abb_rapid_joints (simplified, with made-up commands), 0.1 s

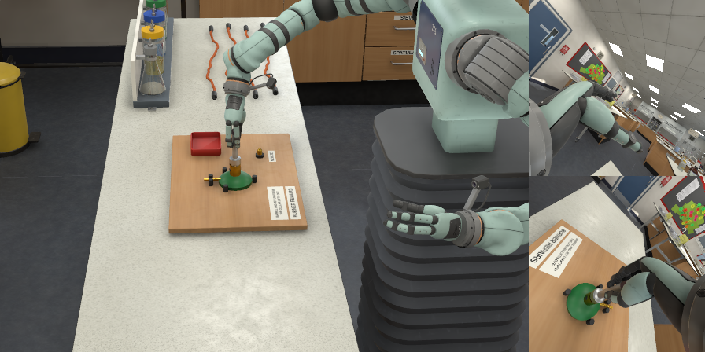R joints 48 56 -63 89 108 -53 -27, 466 -190 131, 0 -2 -100, 33 94 -2, 5, tips 15 30 104, 21 47 105, 5 49 105. L joints -50 23 32 129 18 18 98, 233 486 357, 92 -36 11, -32 -90 -30, 81, tips 13 10 103, 18 -89 104, 3 -89 105. Torso joints 389. Base. Camera 556 1698 1145, -7 -86 -51, -100 8 1
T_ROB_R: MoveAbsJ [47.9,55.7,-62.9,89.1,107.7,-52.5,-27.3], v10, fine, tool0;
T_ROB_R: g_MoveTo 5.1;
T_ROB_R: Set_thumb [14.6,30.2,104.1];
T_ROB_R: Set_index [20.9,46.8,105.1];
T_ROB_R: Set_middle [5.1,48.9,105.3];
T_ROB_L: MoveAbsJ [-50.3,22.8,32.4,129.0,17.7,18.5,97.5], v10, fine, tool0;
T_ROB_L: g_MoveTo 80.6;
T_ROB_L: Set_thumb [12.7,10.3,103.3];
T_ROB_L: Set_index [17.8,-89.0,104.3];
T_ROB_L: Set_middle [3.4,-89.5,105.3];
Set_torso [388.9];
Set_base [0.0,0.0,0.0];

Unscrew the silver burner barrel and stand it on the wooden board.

T_ROB_R: MoveAbsJ [51.3,48.5,-60.5,74.4,128.7,-75.6,-55.5], v600, fine, tool0;
T_ROB_R: g_MoveTo 0.0;
T_ROB_R: Set_thumb [11.6,42.3,100.0];
T_ROB_R: Set_index [18.8,40.6,103.7];
T_ROB_R: Set_middle [4.9,41.1,101.9];
T_ROB_L: MoveAbsJ [-50.2,22.8,32.4,129.0,17.7,18.4,97.6], v10, fine, tool0;
Set_base [0.0,-0.2,0.0];
